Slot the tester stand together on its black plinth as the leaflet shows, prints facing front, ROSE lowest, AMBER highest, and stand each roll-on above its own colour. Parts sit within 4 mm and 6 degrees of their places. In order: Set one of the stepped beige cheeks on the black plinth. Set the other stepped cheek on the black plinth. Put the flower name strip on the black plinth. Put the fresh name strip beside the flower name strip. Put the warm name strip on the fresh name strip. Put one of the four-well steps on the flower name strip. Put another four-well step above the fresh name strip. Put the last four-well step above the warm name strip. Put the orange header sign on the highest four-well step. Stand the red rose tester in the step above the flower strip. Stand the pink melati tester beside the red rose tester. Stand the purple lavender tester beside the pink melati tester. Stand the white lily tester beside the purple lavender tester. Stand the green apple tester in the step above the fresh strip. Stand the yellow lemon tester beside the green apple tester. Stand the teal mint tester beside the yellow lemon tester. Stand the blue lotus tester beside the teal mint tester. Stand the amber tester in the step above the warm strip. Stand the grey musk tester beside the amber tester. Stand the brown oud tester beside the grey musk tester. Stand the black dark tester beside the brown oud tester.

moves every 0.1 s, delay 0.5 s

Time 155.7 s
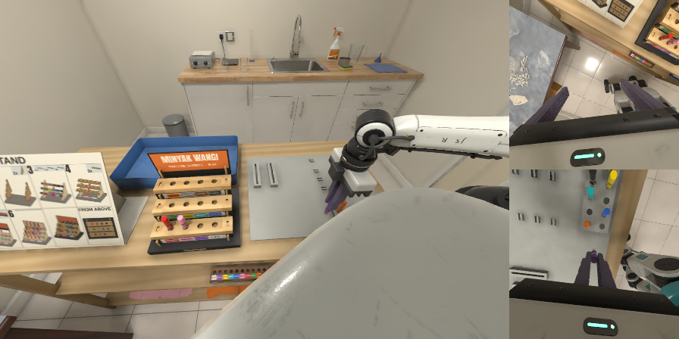C545 R552613324500600500507500400015e619535298 L386563241500600500580500561128e380523171 E463545

R450488494500499500500e449500538
R450487494
R450487493
R450488493
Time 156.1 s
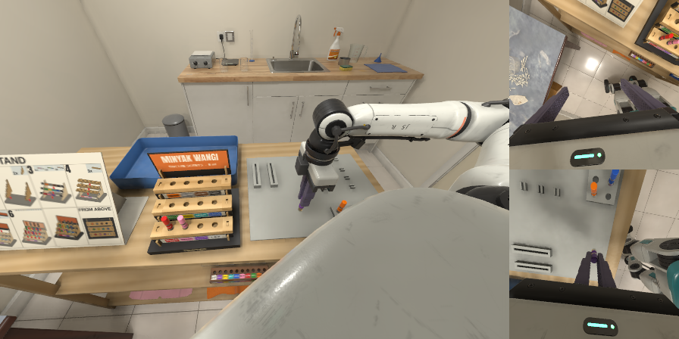C545 R530607323500600500507500400015e602540319 L386563241500600500580500561128e380523171 E463545

R450489492
R450489491
R449493491
R449498491
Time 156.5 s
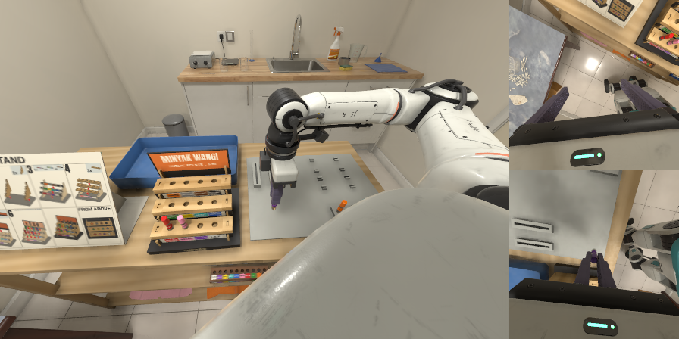C545 R508601320501600500508500400015e578539334 L386563241500600500580500561128e380523171 E463545

R450505490
R452511490500499502500
R459517491
R467521494
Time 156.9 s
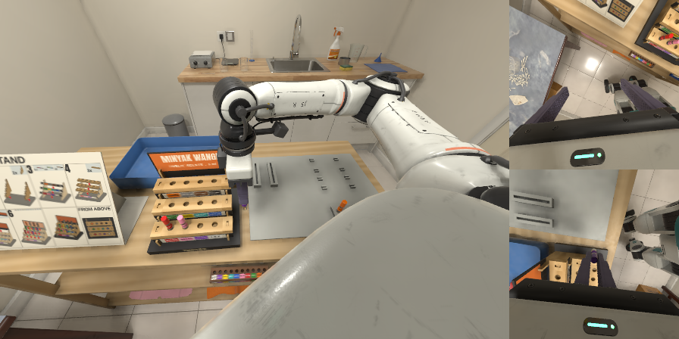C545 R486597316501600500507500400015e553538339 L386563241500600500580500561128e380523171 E463545

R480522497
R493519499
R499512500
R500505501
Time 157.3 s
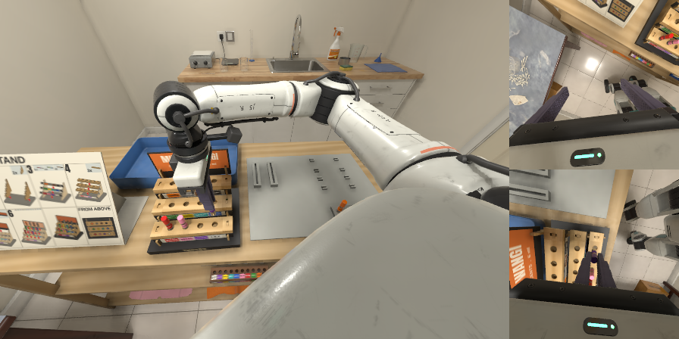C545 R464600312501600499508499400015e532540337 L386563241500600500580500561128e380523171 E463545

hold
hold
hold
hold
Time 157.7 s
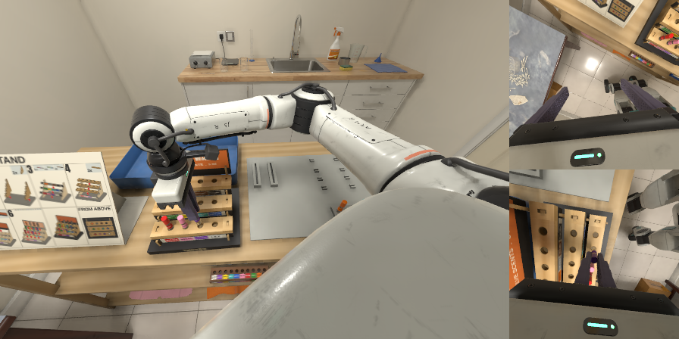C545 R457608310500600500508500400015e528544336 L386563241500600500580500561128e380523171 E463545

hold
R500501500
R500503500501500499500
R501504501
R500505501
R500506500
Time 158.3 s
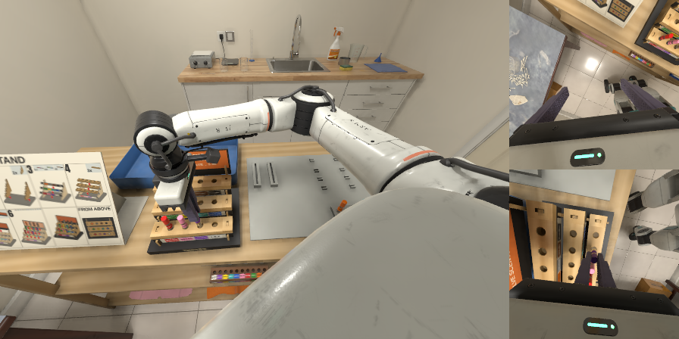C545 R457609310500600500508500400015e528544336 L386563241500600500580500561128e380523171 E463545

R500506499
R500505500
R500505500
R500505500
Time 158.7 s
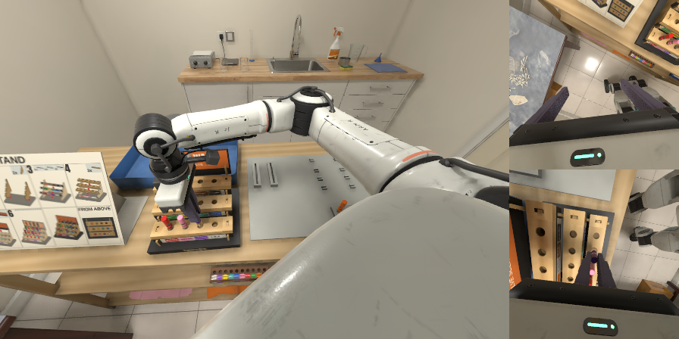C545 R457610311501600501508500400015e527544336 L386563241500600500580500561128e380523171 E463545

R500505500
R500504500
hold
R500501500
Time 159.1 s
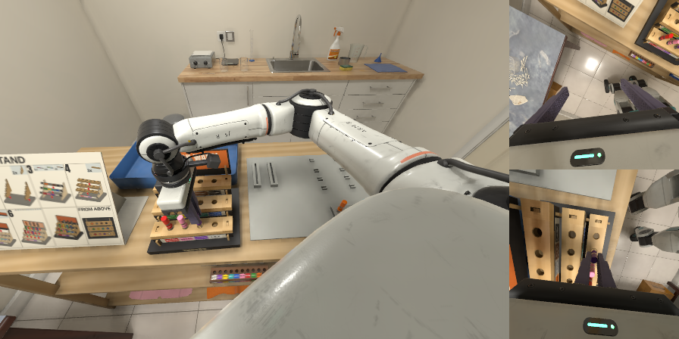C545 R457613311501600500508500400015e527546335 L386563241500600500580500561128e380523171 E463545

hold
hold
R500501500500499500510
hold
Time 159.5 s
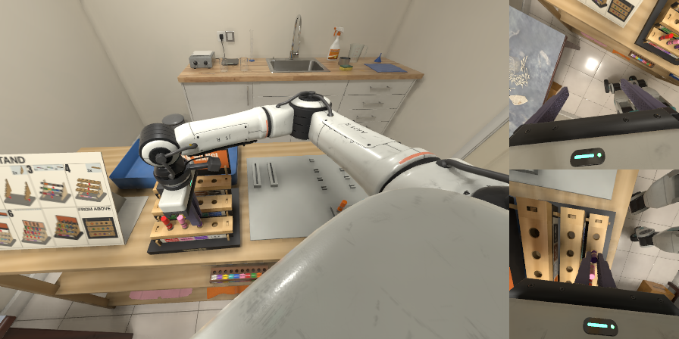C545 R457614311501600501508500400015e527546335 L386563241500600500580500561128e380523171 E463545

hold
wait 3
R500494500
R500485500
R502477501
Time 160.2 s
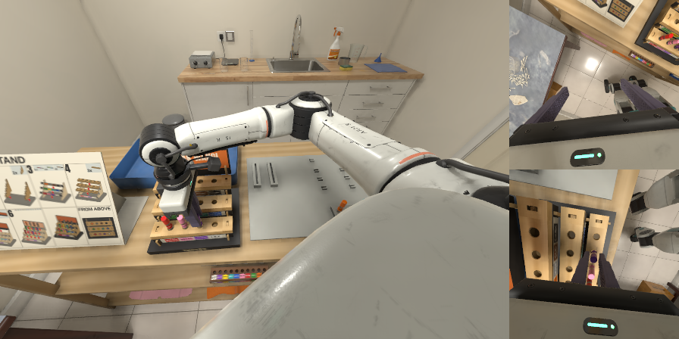C545 R457615311501600501509500400025e528547335 L386563241500600500580500561128e380523171 E463545

R507473502
R517480504e516487505
R531492506
R543502509499501500503
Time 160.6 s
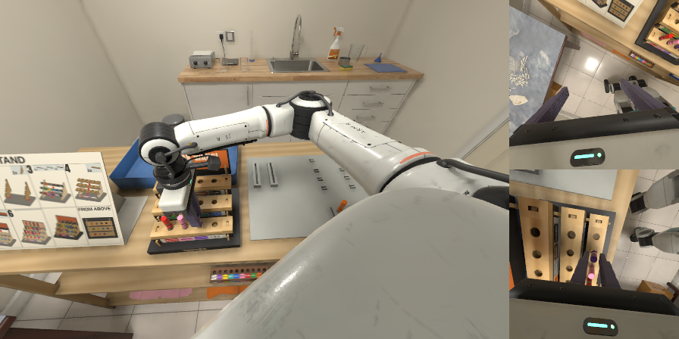C545 R457612311500600501509500400025e528545335 L386563241500600500580500561128e380523171 E463545

R550505510
R553506510
R554505509
R554505509500500499500
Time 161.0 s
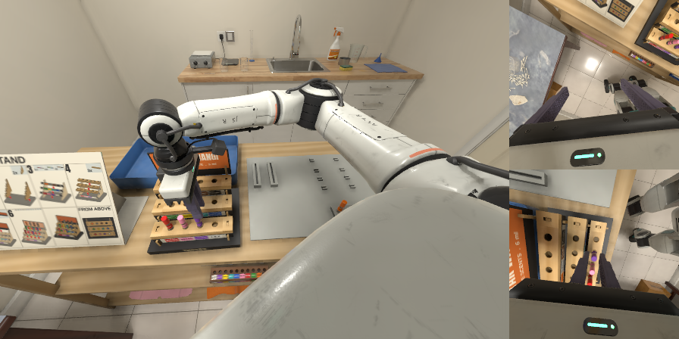C545 R465604312500600501509501400025e535541338 L386563241500600500580500561128e380523171 E463545

R554505509
R555504508
R555503507
R554504507
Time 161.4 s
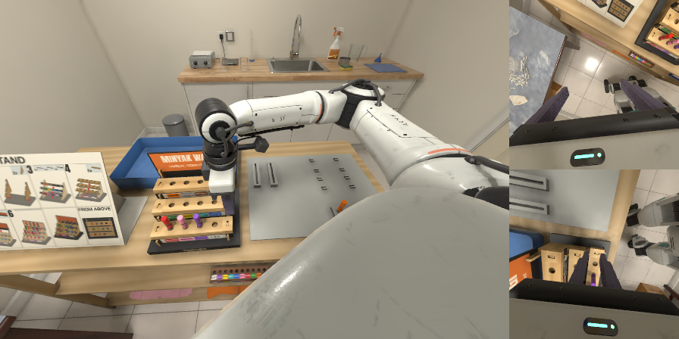C545 R487606317499600500508500400028e560542338 L386563241500600500580500561128e380523171 E463545

R554504506
R554504506
R554504505500501499500
R555504504
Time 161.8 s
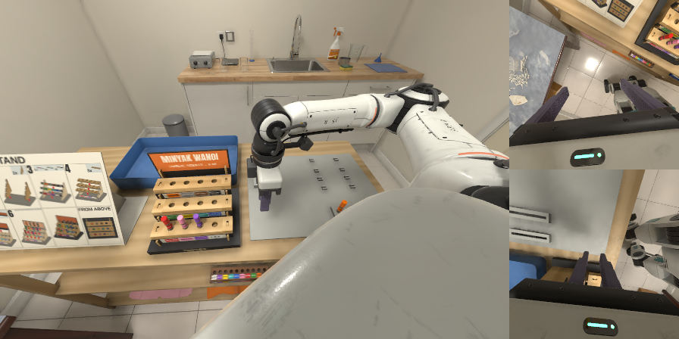C545 R511608320499600500508500400028e586541330 L386563241500600500580500561128e380523171 E463545

R555504503e537490445
R554503503e529492445
R554503503e523492445
R555504502e518491445
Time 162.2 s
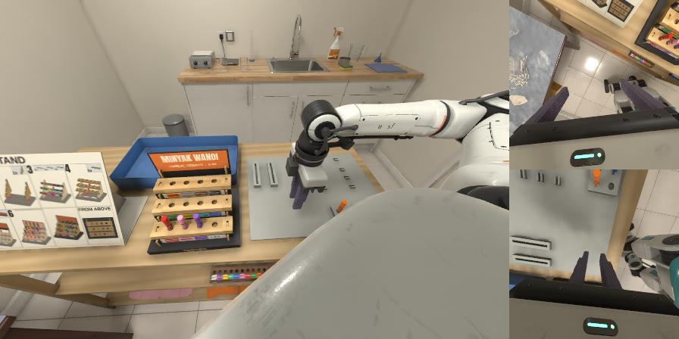C545 R535609323500600500508500400028e609538311 L386563241500600500580500561128e380523171 E463545

R555504502e512493450
R555504501
R555504500
R554503499
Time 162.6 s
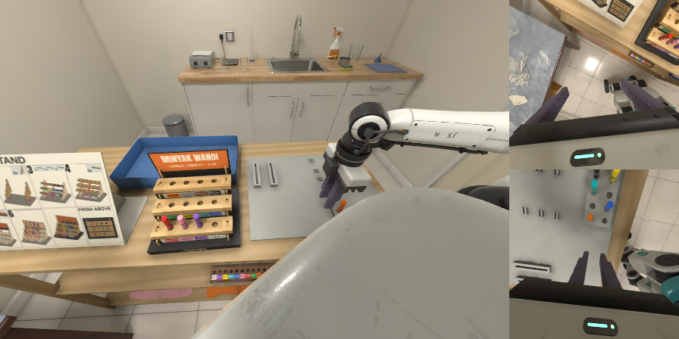C545 R559611324500600500508500400028e623534286 L386563241500600500580500561128e380523171 E463545

R554502499e500499468
R554501499500501500500
R554500498
R550500497
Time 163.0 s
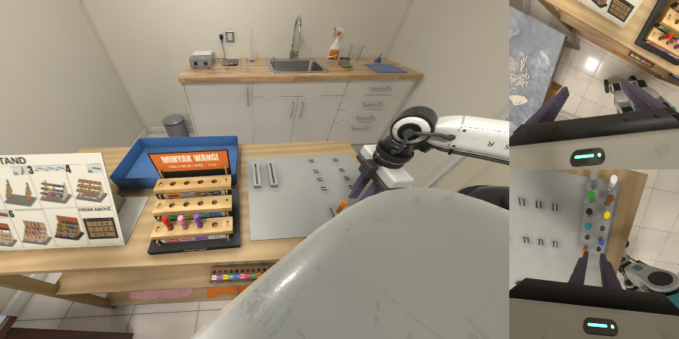C545 R583613325500600500507500400028e627531266 L386564241500600500580500561128e380523171 E463545

R542502498e499502490
R529507499e500506495
R515514500
R505515500
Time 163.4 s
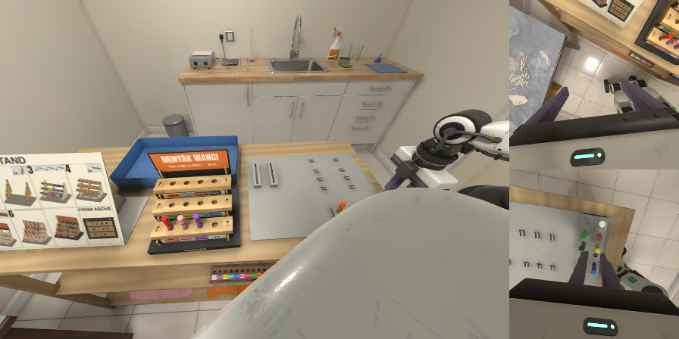C545 R607614324499600500507500400028e627530253 L386563241500600500580500561128e380523171 E463545

R501508500500500499500
R500502500
hold
hold
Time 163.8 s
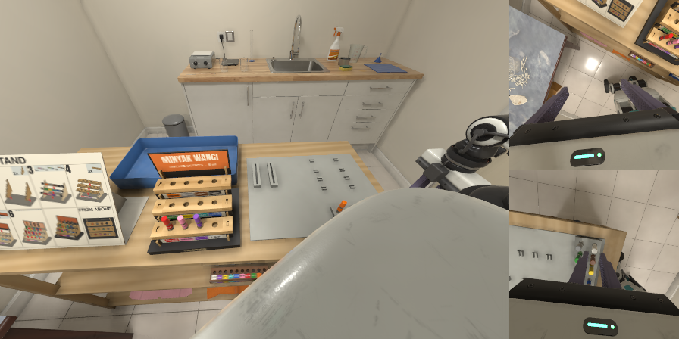C545 R620617324499600500507500400028e627531251 L386563241500600500580500561128e380523171 E463545

hold
hold
hold
R500506500
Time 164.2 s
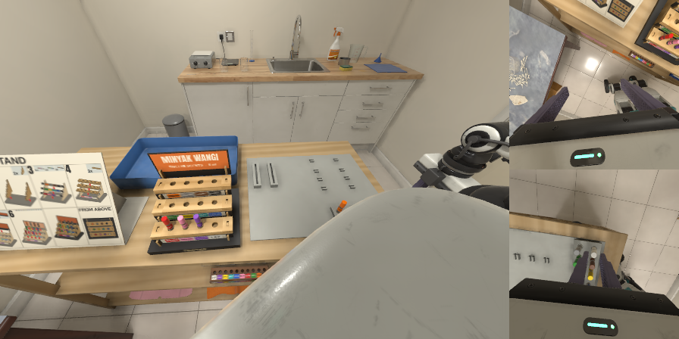C545 R621619324500600500507500400028e627532251 L386564241500600500580500561128e380523171 E463545

R500513500
R500517500
R500518500
R500513500
R500507500
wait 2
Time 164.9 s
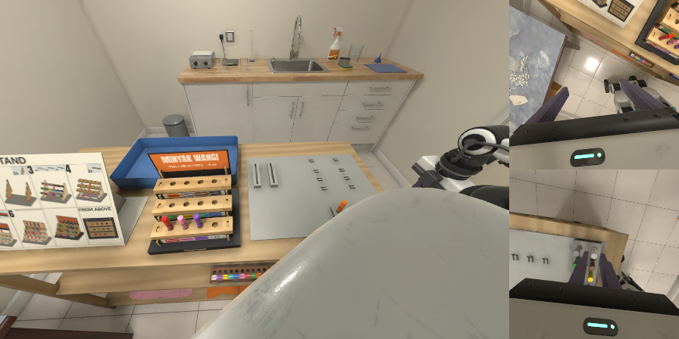C545 R621623324500600500507500400028e627532253 L386564241500600500580500561128e380523171 E463545

R500500501500500500472
hold
R500500500
hold
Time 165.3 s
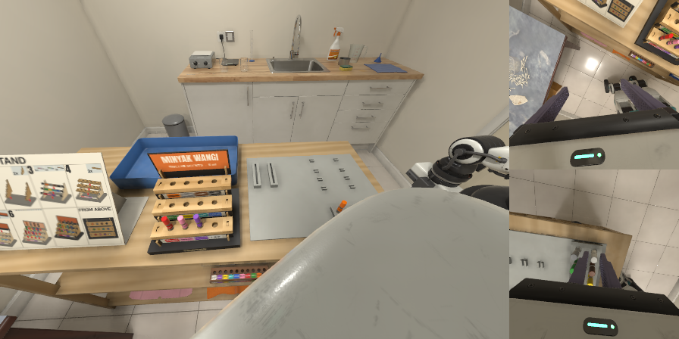C545 R621628324500600500507500400028e627533254 L386564241500600500580500561128e380523171 E463545

hold
hold
R500498500
R500490500e500500494
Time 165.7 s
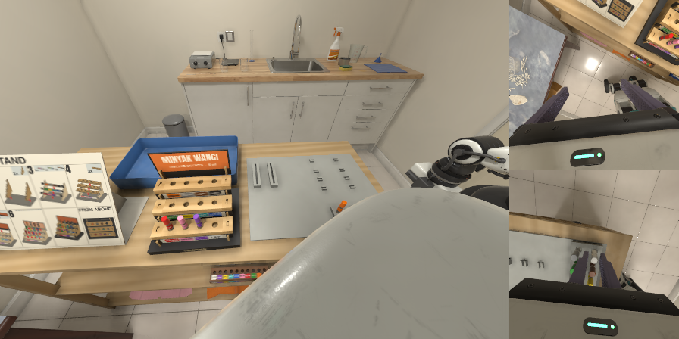C545 R621628324500600500507500400027e627533254 L386564241500600500580500561128e380523171 E463545

R500480500e499497493 Le500500500
R500466500e498490493
R498456499e498490490
R492458500
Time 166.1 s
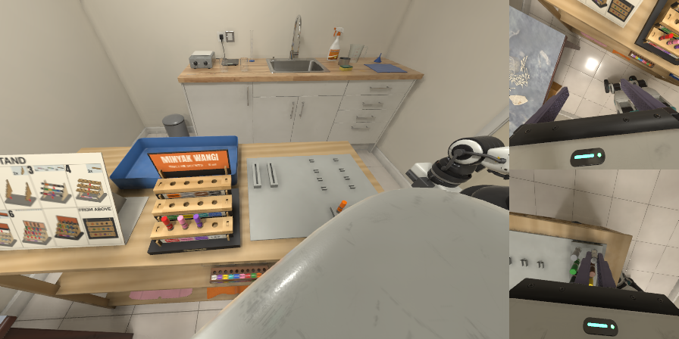C545 R621627324500600500507500400015e627533254 L386563241500600500580500561128e380523171 E463545

R483468500
R470482501
R458492501
R450497501e502501514
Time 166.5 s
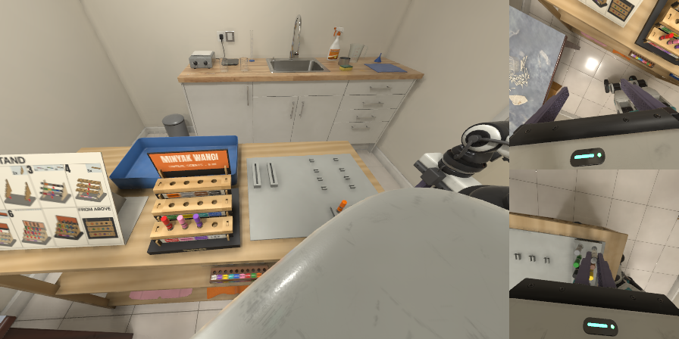C545 R620613324500600500507500400015e627530250 L386563241500600500580500561128e380523171 E463545

R447497501e502502519
R446497501e502502525
R445497500e501502531
R445497500500499501500e499502537
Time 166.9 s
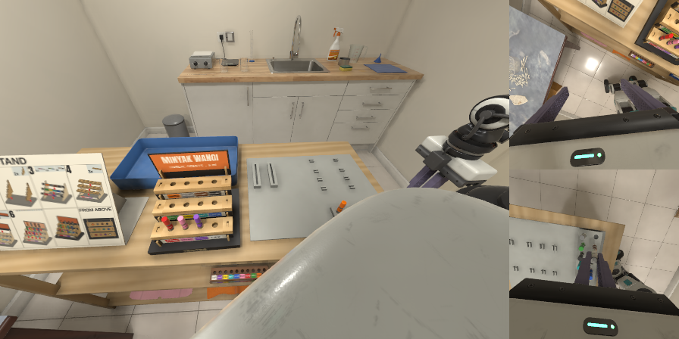C545 R608605324500600500507500400015e626527252 L386564241500600500580500561128e380523171 E463545

R446497500e497505542
R446497500e494507547
R446497500e489511553
R446497499
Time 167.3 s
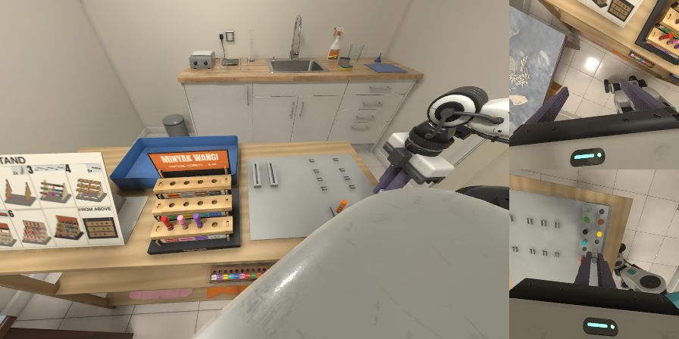C545 R584603324501600500507500400015e627527263 L386563241500600500580500561128e380523171 E463545

R446496499
R446497497
R446497497
R446497497
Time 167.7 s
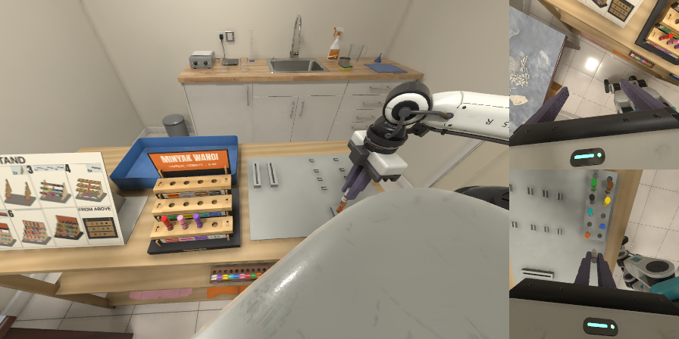C545 R561601324501600500508500400015e624531284 L386563241500600500580500561128e380523171 E463545

R446496497
R446496496
R446497495
R446497494
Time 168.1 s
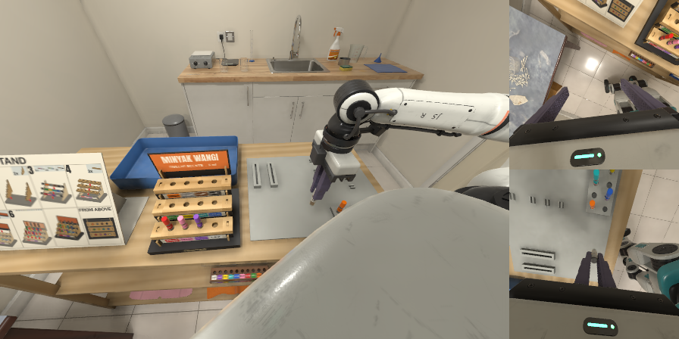C545 R537600323500600500507500400015e610537310 L386564241500600500580500561128e380523171 E463545

R446497493500499500500
R446497492e442502519
R447498491
R448503489
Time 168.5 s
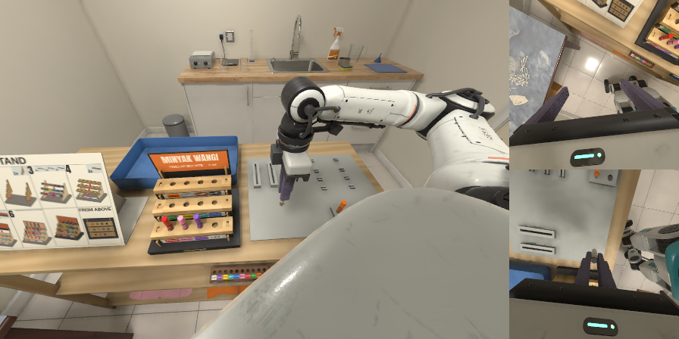C545 R513599321500600500507500400015e586543330 L386564241500600500580500561128e380523171 E463545

R450509487
R457516488
R465520490
R478522493
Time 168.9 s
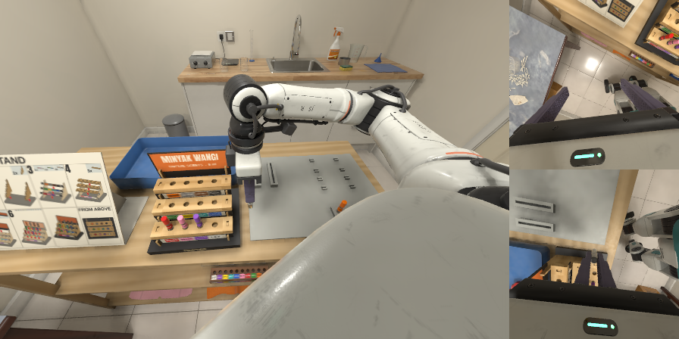C545 R490597318501600500508499400015e560544338 L386563241500600500580500561128e380523171 E463545

R491521497
R498513500
R501505501
R501501500
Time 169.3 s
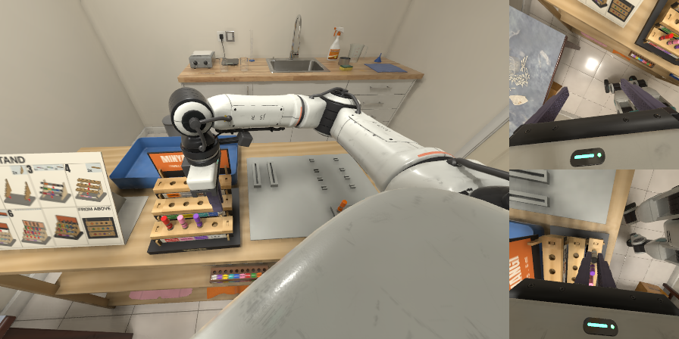C545 R471603312501600500508500400015e539547338 L386563241500600500580500561128e380523171 E463545

hold
R500500500
hold
hold
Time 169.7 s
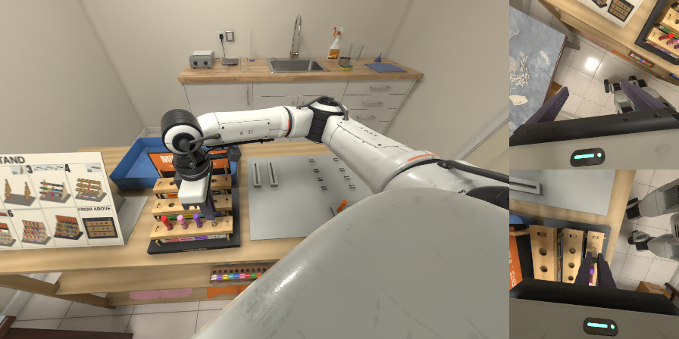C545 R468609312500600500508500400015e538550337 L386563241500600500580500561128e380523171 E463545

R500501500500499501500
R499503500
R499504501
R500505500
R500506500
R500506500
R500505500
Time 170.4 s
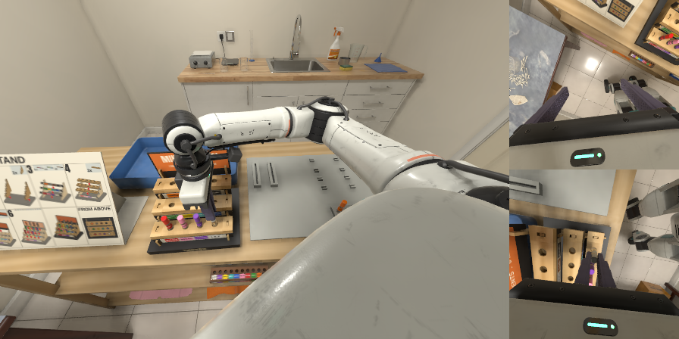C545 R468609311500600500509500400015e538551337 L386563241500600500580500561128e380523171 E463545

R500505500
R500506500
R500506500
R500504500
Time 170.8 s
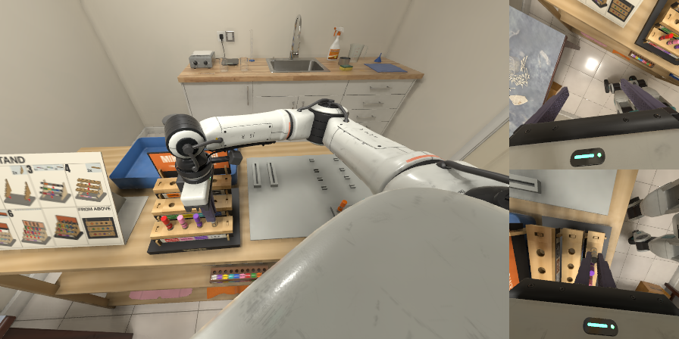C545 R468611312500600500509500400015e539552337 L386563241500600500580500561128e380523171 E463545

hold
hold
R500501500500500500510
hold
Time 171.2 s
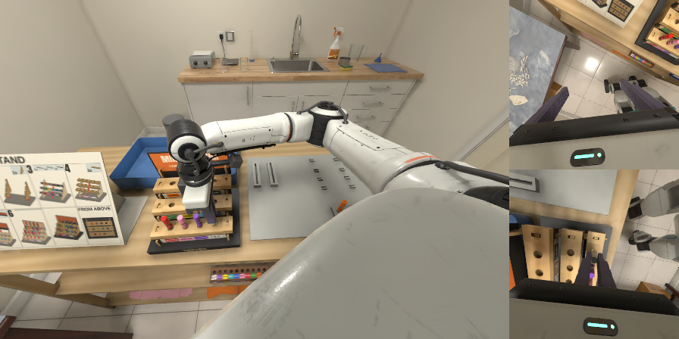C545 R468614312500600500509500400015e539553337 L386563241500600500580500561128e380523171 E463545

hold
hold
R500495500
R500486500
R502478501
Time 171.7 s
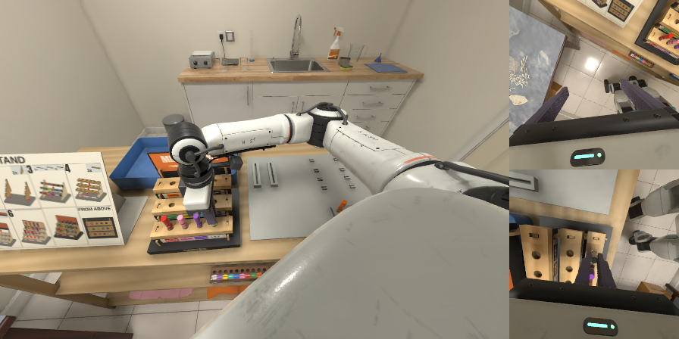C545 R468615312500600500509500400021e539553337 L386563241500600500580500561128e380523171 E463545

R505473501
R515478502
R528489504
R541499506
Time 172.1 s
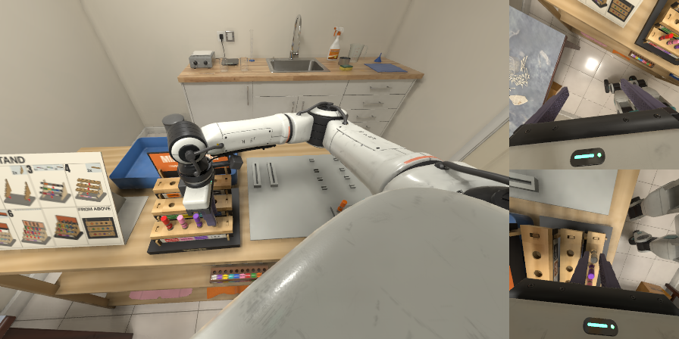C545 R468612312500600500509500400025e539552337 L386563241500600500580500561128e380523171 E463545

R548502507
R551504508500500499503
R552504508
R552504508
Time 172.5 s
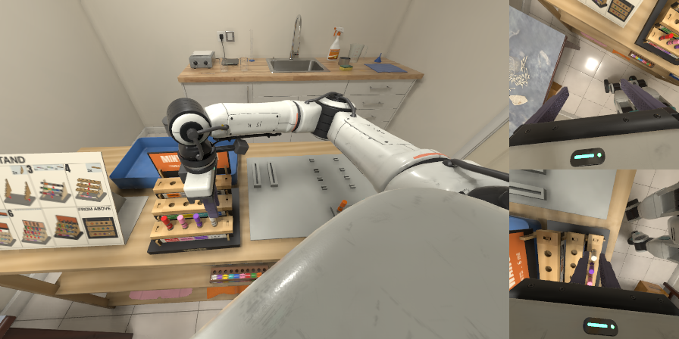C545 R475603313499600500509500400025e545548338 L386563241500600500580500561128e380523171 E463545

R551504508
R551504507
R551503508
R552503508500501499500
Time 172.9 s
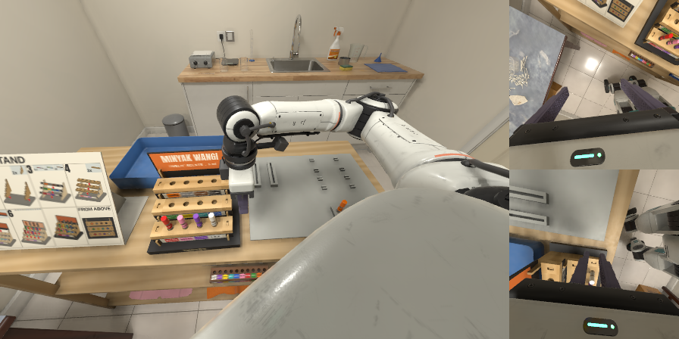C545 R497605316499600500509500400028e569548336 L386563241500600500580500561128e380523171 E463545

R552504508
R552504508
R551504508
R551504507
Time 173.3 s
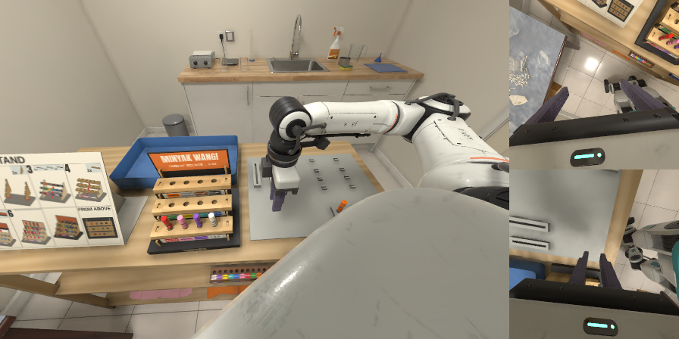C545 R519606320499600500509500400028e594543325 L386563241500600500580500561128e380523171 E463545

R552503508e526482449
R552503508e520486451
R551504508500501500500e514486455
R551504508e509488461
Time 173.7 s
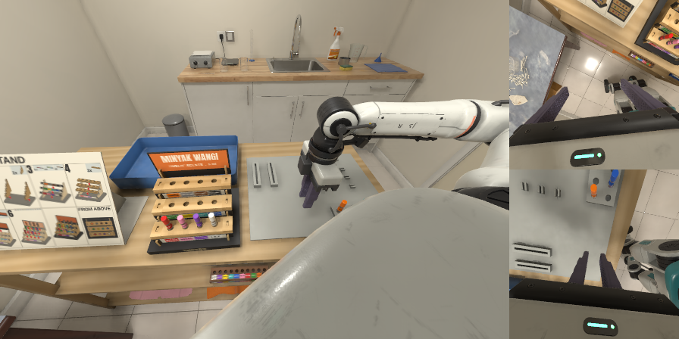C545 R542608323500600500508500400028e615534304 L386563241500600500580500561128e380523171 E463545

R552503508e506491465
R552503508e504492469
R551503508e502496476
R551504508
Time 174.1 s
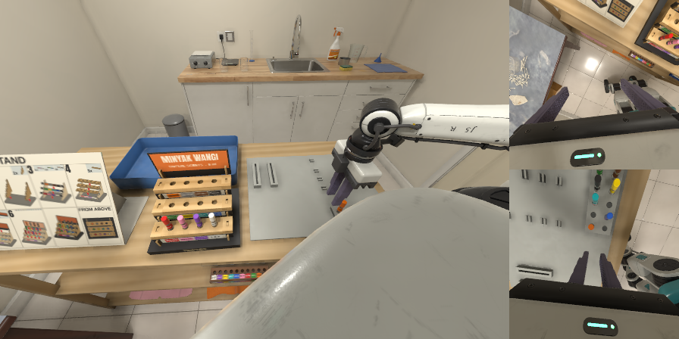C545 R564610327499600500508500400028e624527283 L386563241500600500580500561128e380523171 E463545

R551504509
R547505507
R539507506
R526511505e501505499
